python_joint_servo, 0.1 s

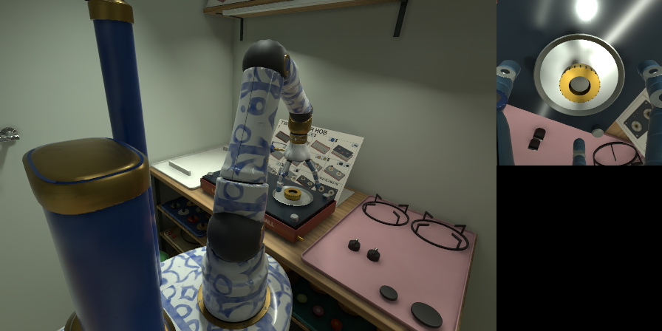R joints -30 21 -12 100 3 59 20, 483 149 135, 1 -3 -100, 100 -5 1, 142, tips 0 -82 147, 71 41 147, -70 41 147. Torso joints 479. Base. Camera -220 -291 527, 67 64 -38, 70 -71 4
arm.servo_j([-0.517, 0.368, -0.205, 1.748, 0.055, 1.036, 0.350])
arm.gripper.move(0.142)
arm.move_thumb(0.000, -0.082, 0.147)
arm.move_index(0.071, 0.041, 0.147)
arm.move_middle(-0.070, 0.041, 0.147)
torso.move(0.479)
base.move(0.000, 0.000, 0.000)

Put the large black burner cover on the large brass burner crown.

arm.servo_j([-0.509, 0.339, -0.208, 1.743, 0.049, 1.069, 0.336])
arm.gripper.move(0.128)
arm.move_thumb(0.000, -0.069, 0.147)
arm.move_index(0.062, 0.036, 0.147)
arm.move_middle(-0.062, 0.035, 0.147)
